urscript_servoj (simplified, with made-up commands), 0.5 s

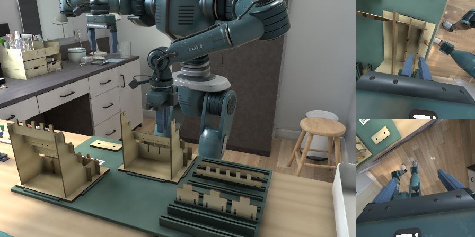R joints 87 59 -73 138 -80 101 -100, 298 -198 312, 1 0 -100, 0 -100 0, 110. L joints 85 44 -110 111 78 -70 -6, 402 175 120, 0 -1 -100, -97 -26 0, 17. Torso joints 485. Base. Camera 1035 727 487, -73 -57 -38, -61 79 -1
right: servoj([1.5247, 1.0248, -1.2660, 2.4086, -1.3927, 1.7658, -1.7455])
right: rq_move(0)
left: servoj([1.4901, 0.7709, -1.9127, 1.9310, 1.3697, -1.2154, -0.1045])
left: rq_move(215)
set_torso([0.485])
set_base([0.000, 0.000, 0.0000])

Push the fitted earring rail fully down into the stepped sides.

right: servoj([1.5382, 1.0217, -1.2562, 2.4041, -1.3731, 1.7756, -1.7429])
left: servoj([1.5578, 0.7031, -1.8571, 1.7499, 1.5050, -1.2791, -0.2510])
set_torso([0.479])
set_base([0.000, 0.000, -0.0001])
